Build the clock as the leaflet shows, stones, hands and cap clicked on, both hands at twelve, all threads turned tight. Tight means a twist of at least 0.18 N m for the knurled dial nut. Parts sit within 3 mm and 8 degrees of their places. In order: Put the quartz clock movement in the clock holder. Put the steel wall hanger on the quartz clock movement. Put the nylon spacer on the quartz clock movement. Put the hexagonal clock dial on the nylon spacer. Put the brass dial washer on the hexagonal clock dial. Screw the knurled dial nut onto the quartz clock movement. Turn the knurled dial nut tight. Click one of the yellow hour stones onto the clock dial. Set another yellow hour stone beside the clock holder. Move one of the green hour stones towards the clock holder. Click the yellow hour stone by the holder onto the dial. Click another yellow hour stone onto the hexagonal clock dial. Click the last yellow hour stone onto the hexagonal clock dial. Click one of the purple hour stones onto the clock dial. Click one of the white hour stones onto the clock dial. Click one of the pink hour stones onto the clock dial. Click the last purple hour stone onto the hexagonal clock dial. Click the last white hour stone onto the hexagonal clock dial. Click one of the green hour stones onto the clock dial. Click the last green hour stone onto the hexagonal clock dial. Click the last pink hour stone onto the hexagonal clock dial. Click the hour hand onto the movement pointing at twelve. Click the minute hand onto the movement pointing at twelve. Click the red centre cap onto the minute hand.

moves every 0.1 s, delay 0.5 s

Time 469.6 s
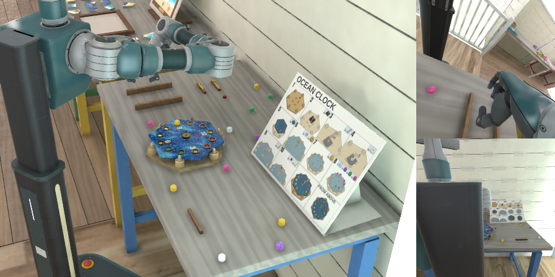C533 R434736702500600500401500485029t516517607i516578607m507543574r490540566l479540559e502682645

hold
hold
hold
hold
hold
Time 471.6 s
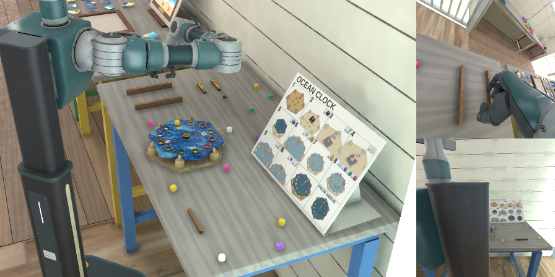C533 R458740717513599509404510527016t517525606i517567607m507543574r490540565l479540559e510679636

R540505510506519496500
R541504511506520495500e502497492
R540504511505520495500
R540504511505520496500
R540505510505520496500
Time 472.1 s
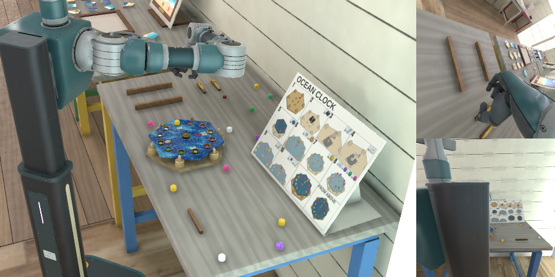C533 R479743723523597511420513558016t517525607i517569608m507543574r490540566l479540559e512679629

R540505510505520495500
R540505511505519495500
R540505511505519495500
R540504511506519496500
R539504511506520496500
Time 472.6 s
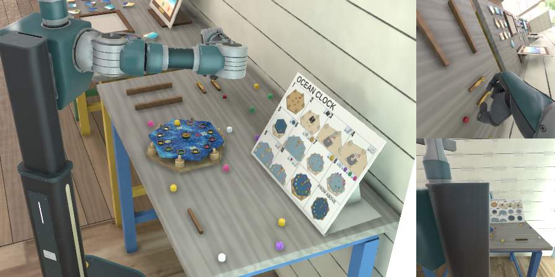C533 R501745729533594509446511583016t517525607i517569608m507543574r490540566l479540559e512678627

R540505511505520495500
R538504511505519495500e495506517
R533504509504516496500
R525503507503513497500
R514503503502508498500
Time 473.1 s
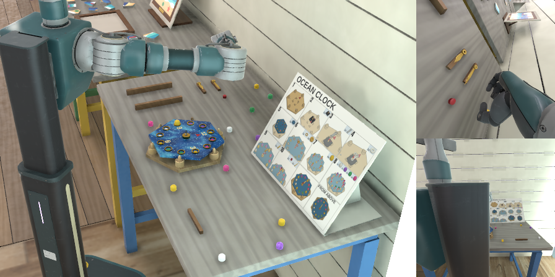C533 R522748735541591504478505597016t517525607i517569608m507543574r490540566l479540559e511681630

hold
hold
hold
R498499500
hold
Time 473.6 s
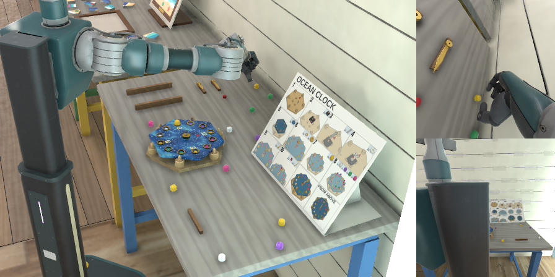C533 R538750739546589498504500600016t517525607i517569608m507543574r490540566l479540559e509684636

hold
hold
hold
hold
hold
R499498499
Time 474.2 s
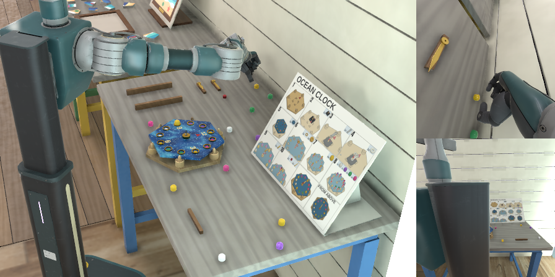C533 R538750739547588498504500600016t517525607i517569608m507543574r490540566l479540559e509684636

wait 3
R505507501
R512514503
R515518504
R513515504
R507509502500500499500
hold
hold
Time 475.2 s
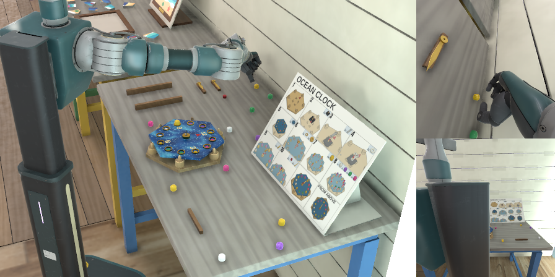C533 R540753740546589498504500600016t517525607i517569608m507543574r490540566l479540559e508685638

hold
hold
hold
hold
R498503499
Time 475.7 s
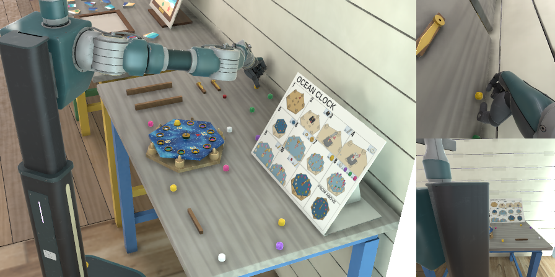C533 R544757741547588498504500600016t517525607i517569608m507543574r490540566l479540559e507687641

R498507500
R498510500
R498509499
R499505498
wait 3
Rt501505500i500495500
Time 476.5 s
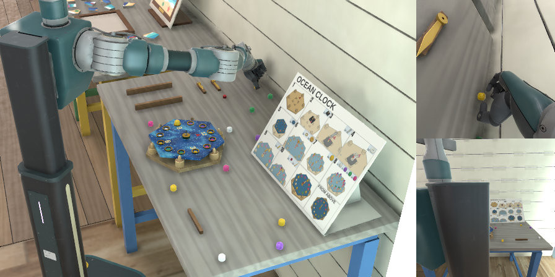C533 R544761742547588498504500600016t517525607i517569608m507543574r490540566l479540559e506689642

hold
Ri501495500
Ri501495500
Rt500501500i501495500
Rt500502500i500495500
Ri500499500
